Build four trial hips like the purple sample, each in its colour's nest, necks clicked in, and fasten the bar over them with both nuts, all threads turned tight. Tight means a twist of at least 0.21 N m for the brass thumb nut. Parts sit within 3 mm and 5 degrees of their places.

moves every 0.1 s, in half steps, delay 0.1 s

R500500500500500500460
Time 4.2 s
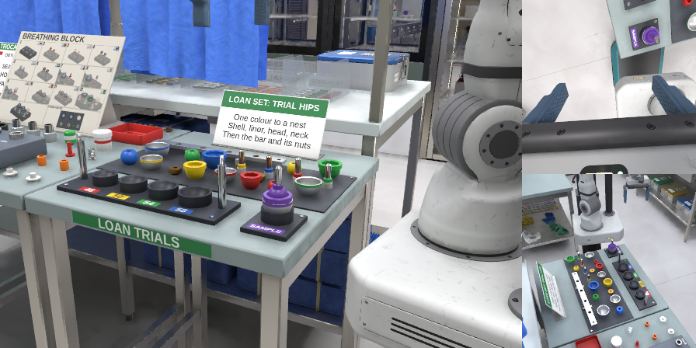C519 R491507423500600500560500580110e582442429

R493500516500500500460
R483500542500502500460
R469502572500504500463
R459502593500506500500
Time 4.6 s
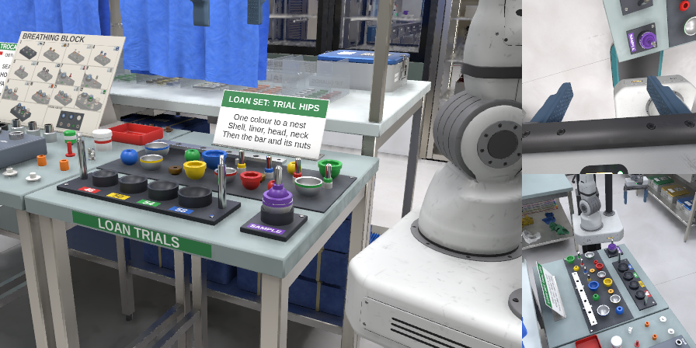C519 R488507429500600500560500580092e581442429

R454504605500508500500
R454506608500510500500
R454508608503510500500
R454510608503510500500
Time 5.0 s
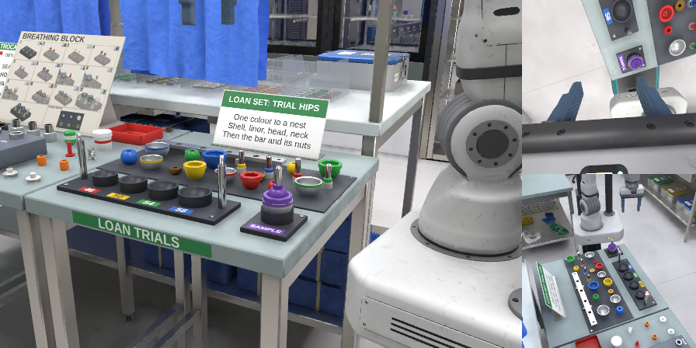C519 R479508450501600499565501576069e570442431

R453514606501510501500
R453516606501512501500
R454518605501512501500
R454520605503512500500
